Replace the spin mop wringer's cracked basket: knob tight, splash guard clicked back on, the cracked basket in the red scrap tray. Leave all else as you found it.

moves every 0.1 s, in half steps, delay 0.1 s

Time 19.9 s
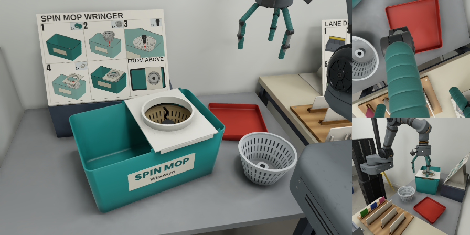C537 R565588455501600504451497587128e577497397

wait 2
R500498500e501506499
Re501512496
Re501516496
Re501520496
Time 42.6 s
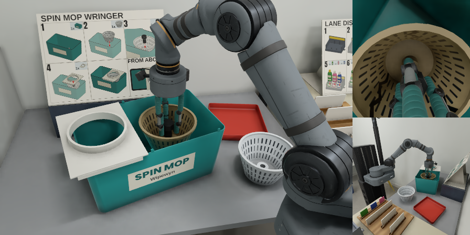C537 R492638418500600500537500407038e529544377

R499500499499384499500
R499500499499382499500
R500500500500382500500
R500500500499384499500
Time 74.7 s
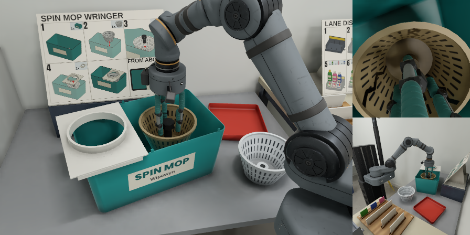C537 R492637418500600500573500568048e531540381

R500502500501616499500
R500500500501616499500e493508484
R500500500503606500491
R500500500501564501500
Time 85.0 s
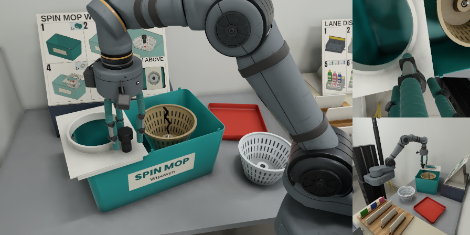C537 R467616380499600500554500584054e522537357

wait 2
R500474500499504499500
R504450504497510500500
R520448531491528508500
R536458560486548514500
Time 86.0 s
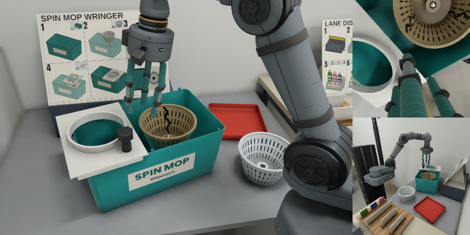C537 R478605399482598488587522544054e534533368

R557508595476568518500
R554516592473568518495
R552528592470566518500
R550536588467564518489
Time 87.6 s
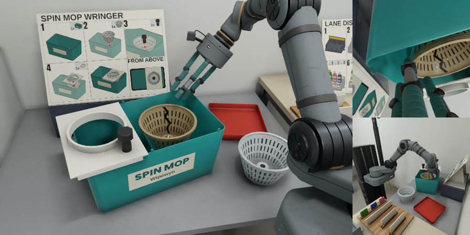C537 R501621442439577482564534431039e559543403

R473550493
R475542494
R476534493
R476530493500500500486
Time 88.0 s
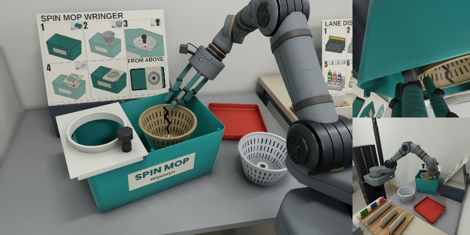C537 R495631441439577481564534431039e555547404

R484518496
R496506496
R500498497
hold
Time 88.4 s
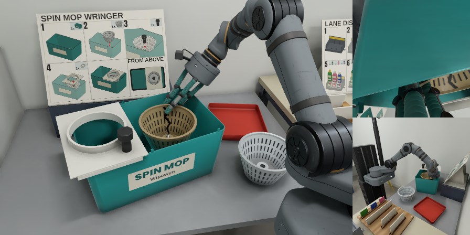C537 R493635440439577481564534431025e553549405

hold
R500500500500500500475
hold
hold
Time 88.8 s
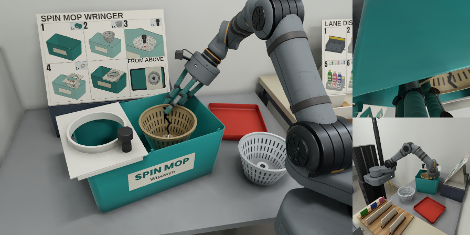C537 R492634439439577481564534431022e552549404

hold
hold
hold
hold
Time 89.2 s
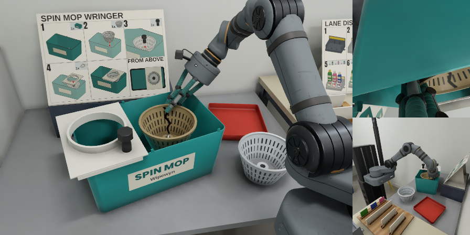C537 R492634439439577481564534431012e552549404

hold
R500476500501500499500
R499450499
R499434499
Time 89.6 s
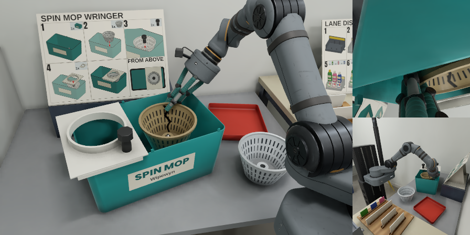C537 R492631439439577481564534431011e553548404

R503430500
R506414503
R513398510499502501500
R534398517499512501500
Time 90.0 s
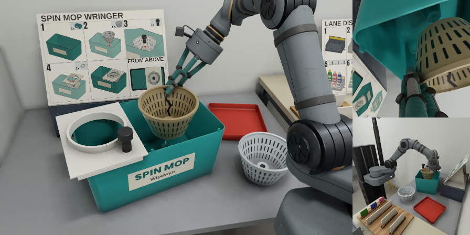C537 R493614440439578482564534431011e555542399

R558412525499524501500
R580446530499538501500
R597478536499548501500
R603496536499550501500
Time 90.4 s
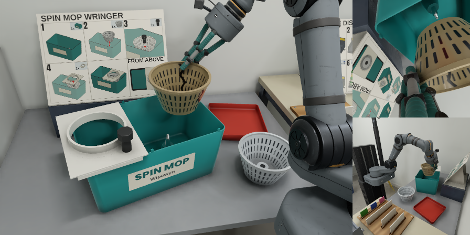C537 R507598446436577496546535419011e563533393

R606500536497550500500
R604500538499550499500e524488465
R606500539499550499500
R606504536499552499500
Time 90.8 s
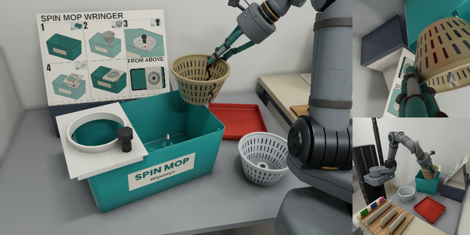C537 R530598455438576521511535407011e571529384

R607510538499552499500
R606526539499548499500
R600544539499544499500
R589564536500538500500
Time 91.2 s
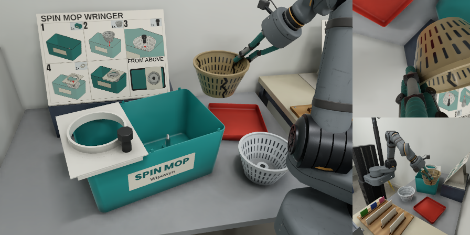C537 R553602464450576542476534409011e576527379

R579580532500532500500
R569592527499526499500
R561596527499522499500
R554600526500520500500
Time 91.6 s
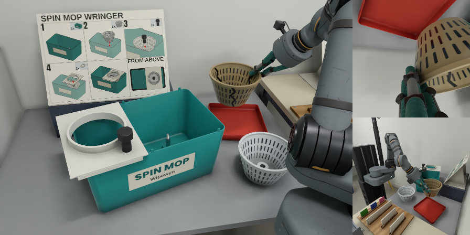C537 R570620472461576552456534417011e581531386

R545600520500518500500
R528584512501510499500
R513562504501504499500
R503534500
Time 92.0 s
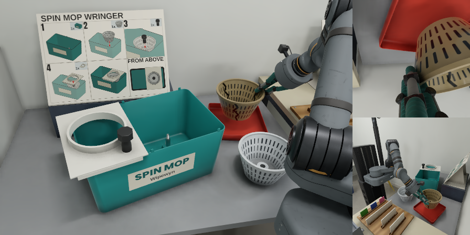C537 R578639476467576556447534422011e587542395

hold
hold
hold
R500518500500500503500e503518503
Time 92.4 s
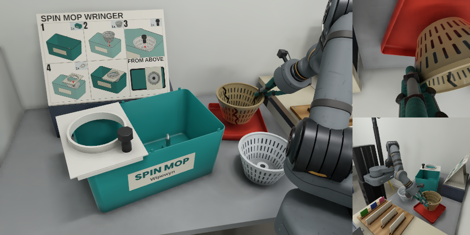C537 R578642476468576556447534423011e587544396

R501534501499500504500
R501536501499500504500
R503528500
R500526497
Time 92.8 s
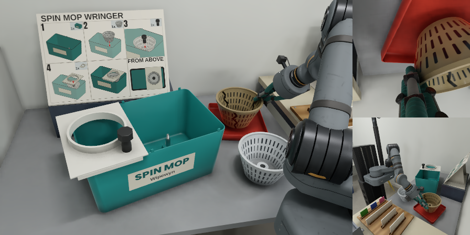C537 R579649476466576555446532422011e588549398

R499524499
R500516500
hold
hold
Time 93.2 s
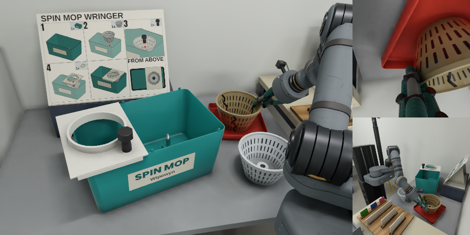C537 R579652476466576556446532422011e589552399

hold
R500500500500500500500
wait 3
R500500500500500500527
hold
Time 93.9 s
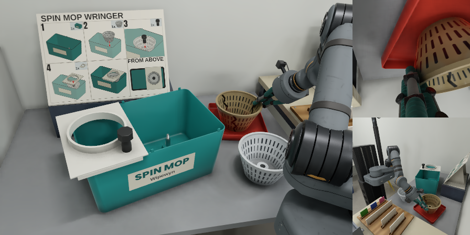C537 R579652476466576556446532423011e589552399

hold
hold
hold
hold
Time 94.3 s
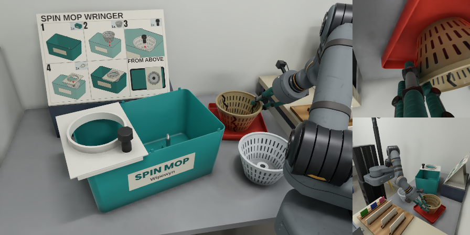C537 R579652476466576556446532422031e589552399

hold
hold
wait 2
R507476487499500499500
R514452469499498499500
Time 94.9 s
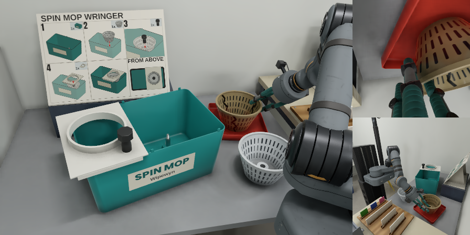C537 R579652476466576555446532422038e589552399

R522436445499496499500
R523438427496494499500
R522458408493492499500
R518480393493490499500
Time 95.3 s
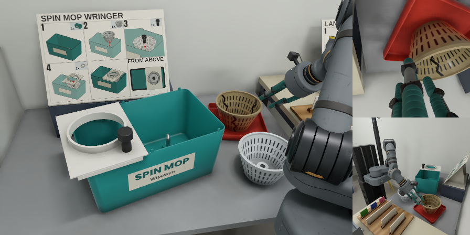C537 R584639463466577554448532421038e590541389

R515492387493490499500
R514498386492490497500
R514502386490488499500
R515504387490488499500
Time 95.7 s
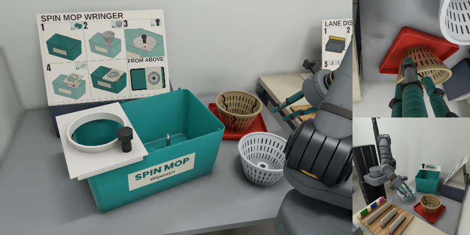C537 R588637439465580548454530416038e591533376

R516506388490488499500
R514508391492488500500
R509508412492492500500
R508506436493494499500e503498475
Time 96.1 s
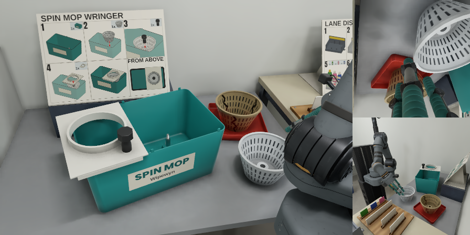C537 R592638416462583542461527412038e593529366

R503504466
hold
hold
hold
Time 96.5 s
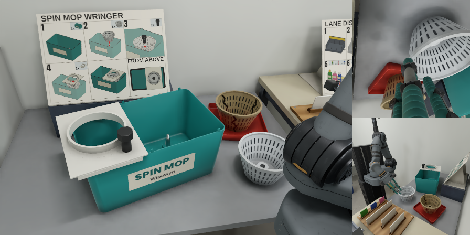C537 R593639410462584539463525411038e594528362

R500526503
R497550508
R491552514
R487544515500500500500
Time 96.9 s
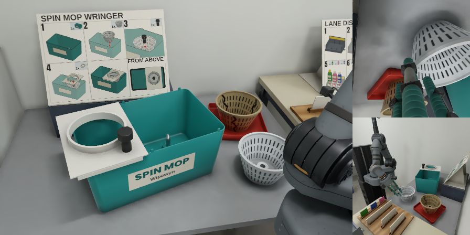C537 R593646411462584539463524410038e597531366

R486538514
R486532514501500499486
R490518510
R494504503
